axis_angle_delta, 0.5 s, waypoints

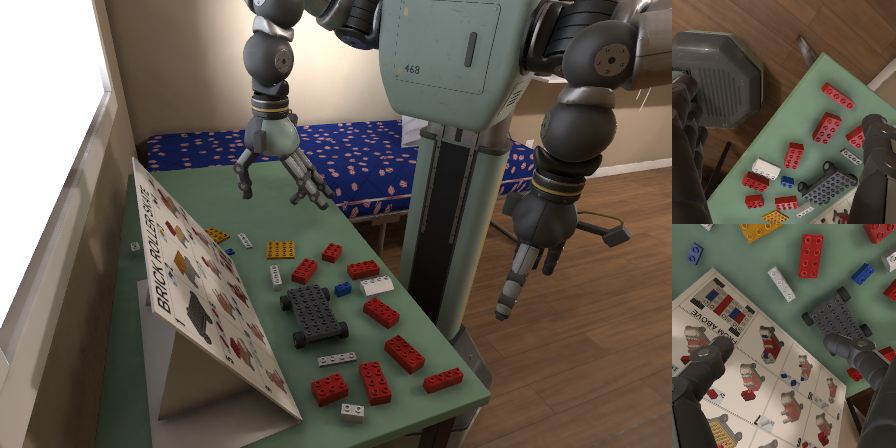R 474 -125 204, 0 0 -100, -41 91 0, 73, tips 0 -52 145, 23 100 132, 0 39 142, -23 100 132. L 378 298 170, -1 0 -100, 100 -1 0, 126, tips 0 76 145, 23 -74 147, 0 -74 147, -23 -74 147. Base. Camera 928 355 530, -70 -51 -50, -62 79 5

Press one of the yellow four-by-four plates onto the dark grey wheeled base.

right position: -0.6 -11.1 -2.4; rotation: 0.01 0.01 1.00 25.7; gripper: 5.6; thumb: 0.0 1.5 -1.2; index: 0.0 0.3 -0.3; middle: 0.0 -0.4 -0.7; ring: 0.0 0.3 -0.3
left position: 0.0 0.0 0.0
base: 0.0 0.0 0.0
